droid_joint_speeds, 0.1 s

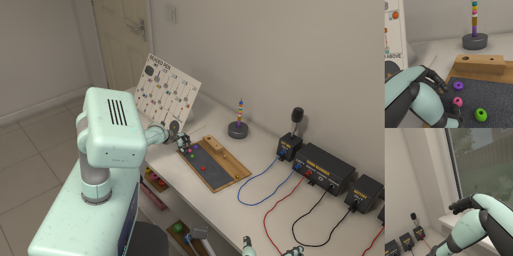R joints -1 130 36 137 -144 32 -28, 433 -112 438, 36 82 -44, 93 -30 21, 81, tips 13 -10 103, 18 89 104, 3 90 105. L joints -37 19 51 120 60 -59 69, 187 607 26, 56 -12 -82, -21 -98 0, 17, tips 14 -19 91, 14 -60 91, 6 -36 62. Torso joints 224. Base. Camera 318 -456 981, -8 78 -62, 99 10 0

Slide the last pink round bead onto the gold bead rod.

[0.00, 0.00, 0.00, 0.00, 0.00, 0.00, 0.00, 0.00, 0.000, 0.000, 0.000, 0.000, 0.000, 0.000, 0.000, 0.000, 0.000, 0.14, -0.04, -0.10, -0.11, -0.16, 0.06, -0.05, 0.78, 0.000, 0.000, 0.000, 0.000, 0.000, 0.000, 0.000, 0.000, 0.000, 0.000, 0.000, 0.000, 0.00]
